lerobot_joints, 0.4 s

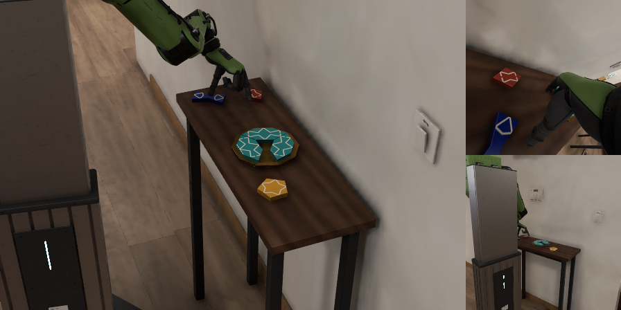R joints 8 34 65 -102 104, 307 -523 56, -24 8 -97, -52 -85 6, 71, tips 15 -12 123, 15 106 124, 6 44 74, -10 40 66. Torso joints 901. Base. Camera -1524 -172 1209, 79 -15 -59, -19 -98 0
{"j1.pos": 7.6, "j2.pos": 34.1, "j3.pos": 65.3, "j4.pos": -102.0, "j5.pos": 103.5, "grip.pos": 74, "thumb_x.pos": 14.9, "thumb_y.pos": -11.7, "thumb_z.pos": 123.1, "index_x.pos": 15.2, "index_y.pos": 105.6, "index_z.pos": 123.6, "middle_x.pos": 6.3, "middle_y.pos": 43.7, "middle_z.pos": 74.2, "ring_x.pos": -10.0, "ring_y.pos": 39.9, "ring_z.pos": 66.0, "t1.pos": 901.0, "forward.pos": 0.0, "left.pos": 0.0, "turn_left.pos": 0.0}

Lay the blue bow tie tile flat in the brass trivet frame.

{"j1.pos": 7.7, "j2.pos": 34.0, "j3.pos": 65.3, "j4.pos": -102.1, "j5.pos": 103.5, "grip.pos": 74, "thumb_x.pos": 15.2, "thumb_y.pos": -11.7, "thumb_z.pos": 122.7, "index_x.pos": 15.4, "index_y.pos": 105.4, "index_z.pos": 124.0, "middle_x.pos": 6.3, "middle_y.pos": 43.7, "middle_z.pos": 74.3, "ring_x.pos": -10.0, "ring_y.pos": 39.9, "ring_z.pos": 65.5, "t1.pos": 901.0, "forward.pos": -0.1, "left.pos": 0.0, "turn_left.pos": 5.7}
